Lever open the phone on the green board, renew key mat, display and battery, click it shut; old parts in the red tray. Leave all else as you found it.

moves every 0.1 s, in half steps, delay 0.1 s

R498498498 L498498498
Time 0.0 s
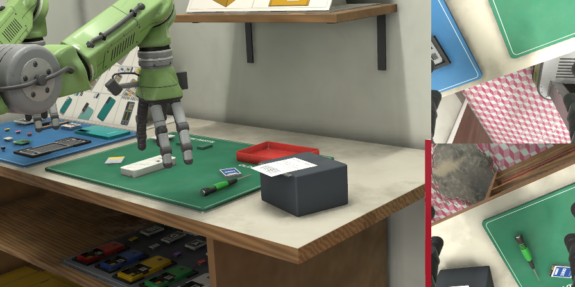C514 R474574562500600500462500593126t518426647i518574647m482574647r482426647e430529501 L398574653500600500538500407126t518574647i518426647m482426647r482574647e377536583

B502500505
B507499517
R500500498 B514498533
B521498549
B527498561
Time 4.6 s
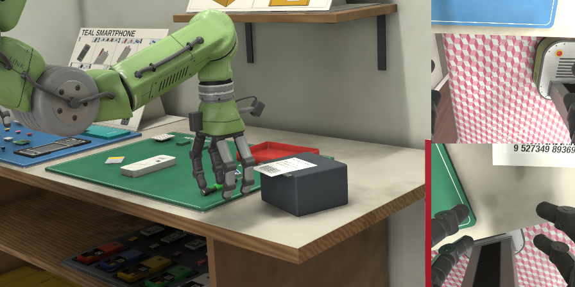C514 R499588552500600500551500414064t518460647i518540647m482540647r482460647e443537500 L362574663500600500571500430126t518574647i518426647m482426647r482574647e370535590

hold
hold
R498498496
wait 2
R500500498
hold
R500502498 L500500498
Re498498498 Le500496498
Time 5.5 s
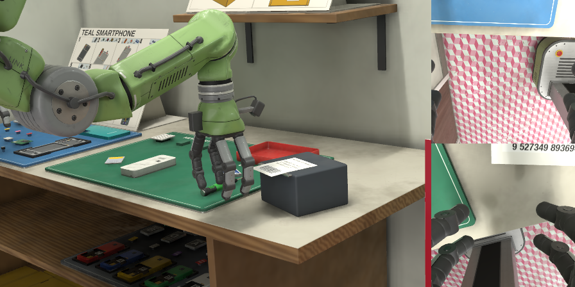C514 R499588551500600500551500414064t518460647i518540647m482540647r482460647e442537500 L362574663500600500571500430126t518574647i518426647m482426647r482574647e370535590

Re498492498 Le500494496
Re498492498 Le500494496
hold
Re498498498 Le500500498
hold
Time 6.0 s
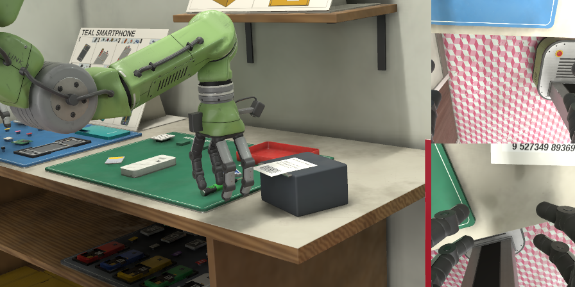C514 R499588551500600500551500414064t518460647i518540647m482540647r482460647e442536500 L362574663500600500571500430126t518574647i518426647m482426647r482574647e370534590

hold
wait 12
L526502501500520500500t500495500i500505500m500505500r500495500
Re500498500 L556504507500540500500t500490500i500510500m500510500r500490500e512516509
L582506510500556500500t500488500i500512500m500512500r500488500e517518513
L598508511500566500500t500490500i500511500m500511500r500489500
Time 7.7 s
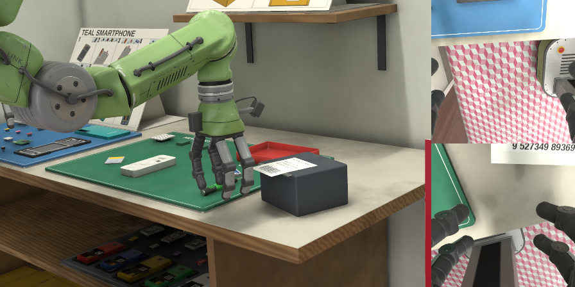C514 R499588551500600500551500414064t518460647i518540647m482540647r482460647e442536500 L368574663500600500561500421121t518569647i518432647m482432647r482568647e371535591

L606510510500572500500t500493500i500511500m500511500r500489500
L606508506500574498500t500495500i500511500m500511500r500489500
L604508493500574498500t500495500i500511500m500511500r500489500
L603508479502572498500t500494500i500511500m500511500r500489500
L600508463502568498500t500493500i500511500m500511500r500489500
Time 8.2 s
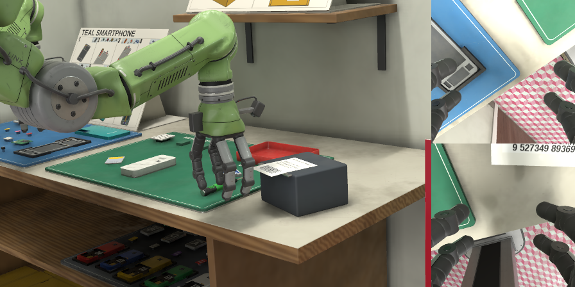C514 R499588551500600500551500414064t518460647i518540647m482540647r482460647e442536500 L395577666499600499501499400091t518556647i518449647m482449647r482551647e378536594

L595508453500566498500t500492500i500511500m500511500r500489500
L587508441498560498500t500491500i500512500m500512500r500488500e513500473
L582508434500556498500t500491500i500511500m500511500r500489500e510500470
L580508428500554498500t500491500i500505500m500505500r500495500e510508470
L578508428498554498500t500490500i500504500m500504500r500496500e511510477
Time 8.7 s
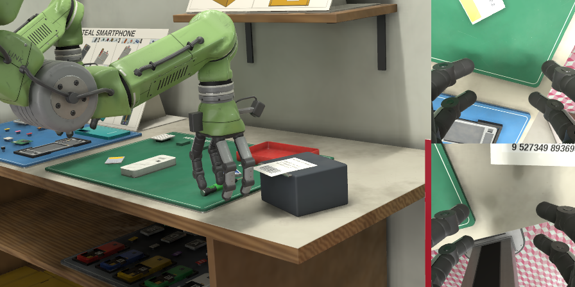C514 R499588551500600500551500414064t518460647i518540647m482540647r482460647e442536500 L422580651499600501442500419059t518542647i518467647m482467647r482533647e383537587

L578508426498552498500t500499499r500497499
L578508428500552498500t500489498i500520495m500520495r500480495
L578508428500552500500t500497500i500501500m500501500r500499500
L578506428498552500500t500496500
L578506428498552498500t500499501
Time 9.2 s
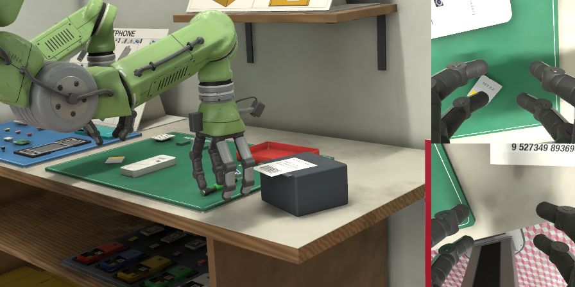C514 R499588551500600500551500414064t518460647i518540647m482540647r482460647e442536500 L441582634499600501413500451036t518531646i518479645m482479645r482521645e387539583

L578508428498554498500
L578508428500554498500e532492494
L580508428500552498500e536488494
L578508428498552498500e542492494
L578508428498552498500e548496493
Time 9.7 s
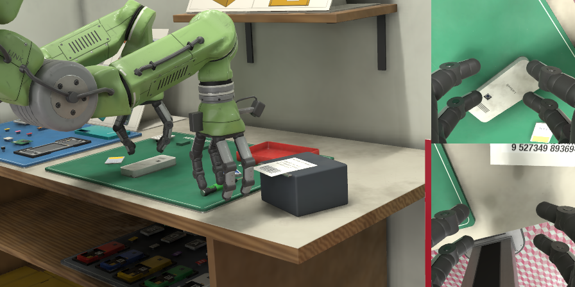C514 R499588551500600500551500414064t518460647i518540647m482540647r482460647e442535500 L464585614499600501400499503044t518530647i518470647m482470647r482530647e397537581

L578506428498554498500e553494491
L578506428500554498500e555490489
L578506428500552498500
L576506432500550498500
L565506441498544498500
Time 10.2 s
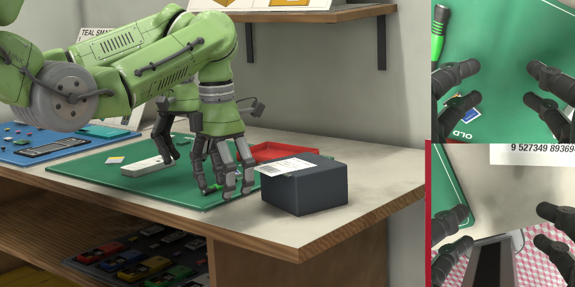C514 R499588551500600500551500414064t518460647i518540647m482540647r482460647e442536500 L483587597499600501411499545044t518530647i518470647m482470647r482530647e409535579

L555504451498538498500
L540502464498528498500
L525500477500518498500
L511500491500508498500
hold
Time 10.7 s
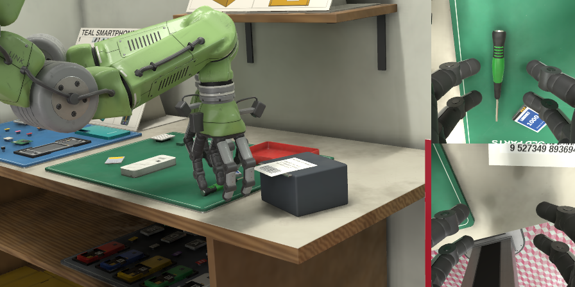C514 R499588551500600500551500414064t518460647i518540647m482540647r482460647e442536500 L497588585499600500429499570044t518530647i518470647m482470647r482530647e421532576

hold
hold
hold
L496498500
hold
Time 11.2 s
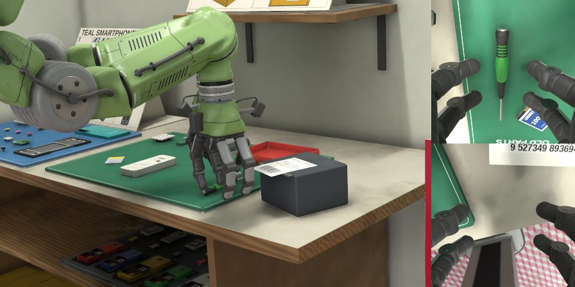C514 R499588551500600500551500414064t518460647i518540647m482540647r482460647e442536500 L497588585500600500429500571044t518530647i518470647m482470647r482530647e421532575

hold
hold
L494510496t500494500i500506500m500506500r500495500
L494522494
L494526494r500495500
L496524496t500490497i500514496m500514496r500486496
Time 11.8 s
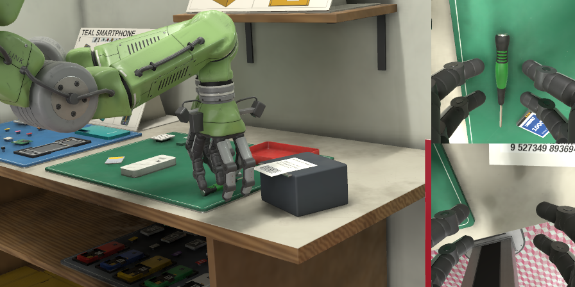C514 R499588551500600500551500414064t518460647i518540647m482540647r482460647e442536500 L496591584500600500429500571034t518524647i518475647m482475647r482526647e420534575

L496524498500498500500t500499500i500501500m500501500r500498500
L498522500
L498516500
L498512500
Lt500501500
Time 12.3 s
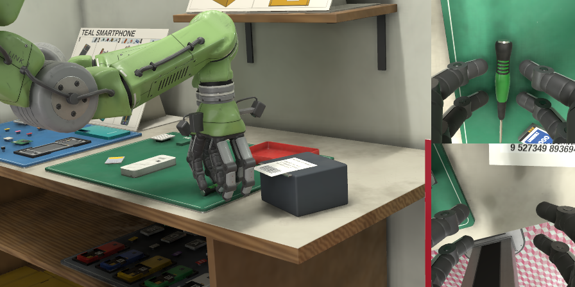C514 R499588551500600500551500414064t518460647i518540647m482540647r482460647e442536500 L496597583500600500429500570030t518523647i518477647m482477647r482523647e420537575

Lr500501500
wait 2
Lt500495500i500505500m500505500r500495500
L498500502500502500500
Lt500495500i500505500m500505500
L496500502500500500500t500495500i500505500m500505500r500495500
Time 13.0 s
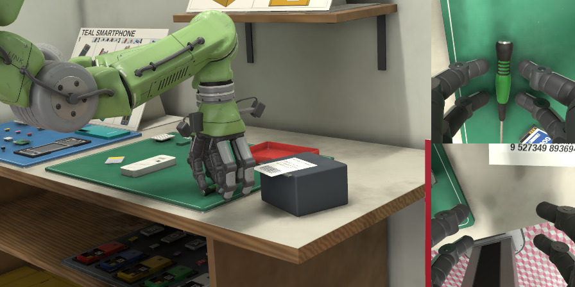C514 R499588551500600500551500414064t518460647i518540647m482540647r482460647e442536500 L496597583500600500429500571025t518520647i518480647m482479647r482520647e420537575

L496500500t500495500i500505500m500505500r500495500
Lt500495500i500505500m500506500r500495500
Lt500495500i500505500m500506500r500495500
Lt500500499i500501500m500506500r500495500
Lt500498499i500502499m500502499r500499500
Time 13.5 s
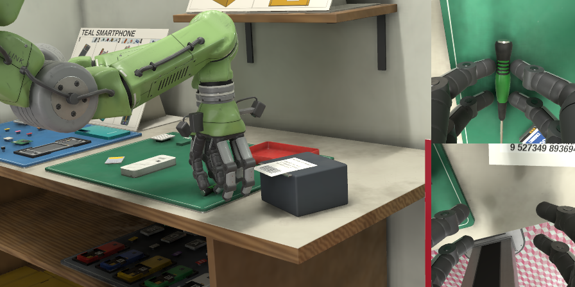C514 R499588551500600500551500414064t518460647i518540647m482540647r482460647e442536500 L496597583500600500429500571013t518514647i518485647m482484647r482513647e420537575

Lt500492497i500511495m500509496r500492496
Lt500486495i500520491m500517492r500484492
Lt500483492i500525488m500522489r500479489
L498500500i500524489m500520490
L498500500
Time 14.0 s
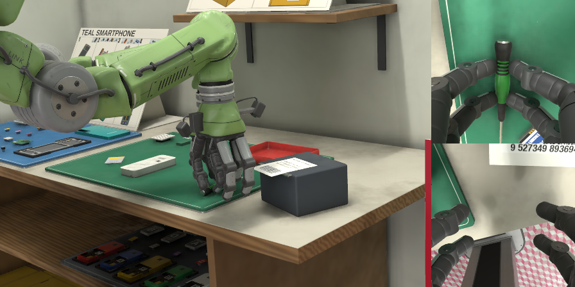C514 R499588551500600500551500414064t518460647i518540647m482540647r482460647e442536500 L496597583500600500429500571009t518512646i518487646m482489646r482510645e420537575

L498496500t500485493
L498490500
L498486500
L498484500
hold
